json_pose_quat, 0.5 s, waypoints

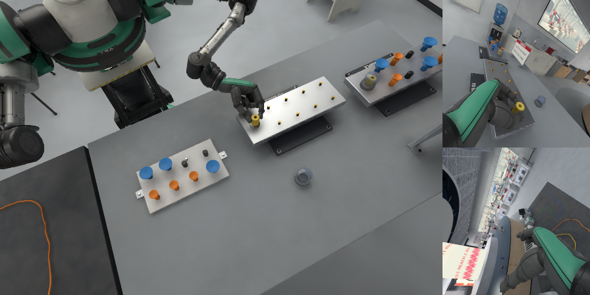R 424 -485 493, 95 -30 10, -26 -91 -32, 96, tips 15 -12 123, 21 106 124, 4 106 125, -13 107 122, -28 104 102. L 560 262 95, 88 -17 -45, -20 -98 -2, 7, tips 14 -32 124, 15 -63 125, 7 -44 65, -10 -42 58, -22 -41 53. Base. Camera 850 22 665, -41 17 -90, 53 85 -8
{"right": {"position": [0.424, -0.485, 0.493], "rotation": [0.006, -0.639, 0.209, -0.740], "gripper": 0.096, "thumb": [0.015, -0.012, 0.123], "index": [0.021, 0.106, 0.124], "middle": [0.004, 0.106, 0.125], "ring": [-0.013, 0.107, 0.122], "little": [-0.028, 0.104, 0.102]}, "left": {"position": [0.560, 0.262, 0.095], "rotation": [0.044, 0.848, -0.088, 0.521], "gripper": 0.007, "thumb": [0.014, -0.032, 0.124], "index": [0.015, -0.063, 0.125], "middle": [0.007, -0.044, 0.065], "ring": [-0.010, -0.042, 0.058], "little": [-0.022, -0.041, 0.053]}, "base": [0.000, 0.000, 0.000]}

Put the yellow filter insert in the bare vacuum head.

{"left": {"position": [0.560, 0.262, 0.090], "gripper": 0.005, "index": [0.015, -0.062, 0.125], "little": [-0.021, -0.041, 0.052]}}
